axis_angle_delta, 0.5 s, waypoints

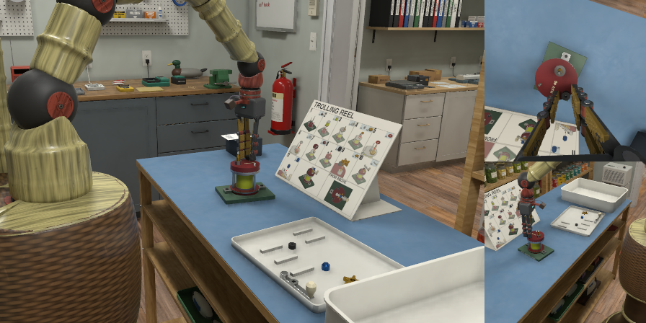R 664 208 130, 0 1 -100, -17 99 1, 26. Camera -143 -969 553, 53 79 -30, 84 -55 2

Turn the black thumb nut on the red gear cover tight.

position: 0.1 0.2 0.0; rotation: 0.00 -0.01 1.00 62.0
